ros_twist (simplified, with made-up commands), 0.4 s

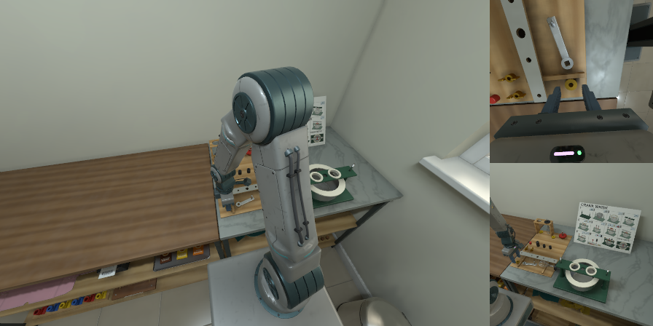R 384 112 53, 1 0 -100, -100 2 -1, 41. Base. Head -14 46. Camera 2 130 696, 68 -17 -72, -25 -97 0

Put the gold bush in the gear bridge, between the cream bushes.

twist: {linear: {x: 0.003, y: 0.000, z: -0.021}, angular: {x: 0.00, y: 0.02, z: 0.02}}
gripper: {position: 0.041}
cmd_vel: {linear: {x: 0.000, y: 0.000}, angular: {z: 0.000}}
head: {pan: 0.00, tilt: 0.00}
